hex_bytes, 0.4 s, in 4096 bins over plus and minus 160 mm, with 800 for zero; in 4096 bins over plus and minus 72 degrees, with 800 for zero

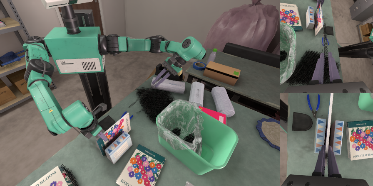R -155 583 324, 20 97 15, 76 -5 -65, 6. L 87 440 545, -57 82 -6, -68 -43 59, 11. Camera 708, 1 68 73, 100 -1 0

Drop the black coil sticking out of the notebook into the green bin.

800800800800800800F397F471D78987087981DE68
